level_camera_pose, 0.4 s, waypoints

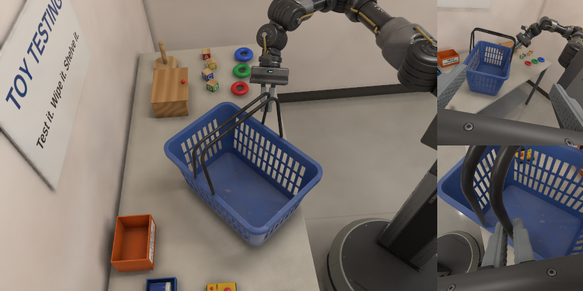R 96 785 742, -11 67 -73, -99 -9 7, 10. L 523 499 217, -67 23 70, 72 -1 69, 110. Camera 1982, -5 79 61, 100 6 0
R524696436489567427401491507010 L631625304433523570572499569110

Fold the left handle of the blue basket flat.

R521696439497556417400505507007
